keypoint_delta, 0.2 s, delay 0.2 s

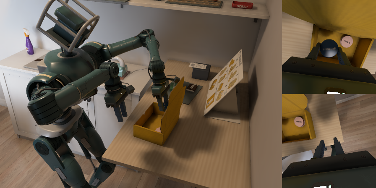R -61 629 884, 24 96 -10, -37 0 -93, 30. L 135 703 1088, 22 97 -11, -45 0 -89, 54. Base. Camera 1726, 1 51 86, 100 -3 0

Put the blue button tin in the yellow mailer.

R500500500 L498557504502499505497499497 B500500500
